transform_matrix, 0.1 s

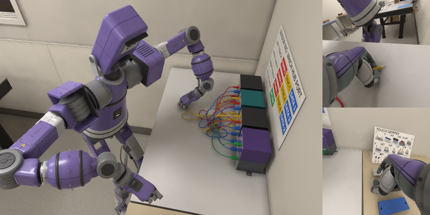R 447 -179 193, 2 34 -94, 100 6 5, 12, tips 17 28 107, 17 66 108, 7 43 74, -10 40 66. L 120 436 -4, -31 11 -94, 35 94 0, 0, tips 18 -36 106, 19 -56 107, 7 -44 69, -10 -40 61. Base. Camera 780 -465 1041, -50 52 -69, 74 67 -3
right matrix: -0.075 0.997 0.022 0.447 0.937 0.063 0.344 -0.179 0.341 0.047 -0.939 0.193; gripper: 0.012; thumb: 0.017 0.028 0.107; index: 0.017 0.066 0.108; middle: 0.007 0.043 0.074; ring: -0.010 0.040 0.066
left matrix: -0.884 0.349 -0.310 0.120 0.330 0.937 0.112 0.436 0.330 -0.003 -0.944 -0.004; gripper: 0.000; thumb: 0.018 -0.036 0.106; index: 0.019 -0.056 0.107; middle: 0.007 -0.044 0.069; ring: -0.010 -0.040 0.061
base: 0.000 0.000 0.000

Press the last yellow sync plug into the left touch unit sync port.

left matrix: -0.884 0.349 -0.311 0.120 0.330 0.937 0.112 0.436 0.330 -0.003 -0.944 -0.002; thumb: 0.021 -0.058 0.091; index: 0.024 -0.035 0.092; middle: 0.007 -0.044 0.066; ring: -0.010 -0.041 0.058
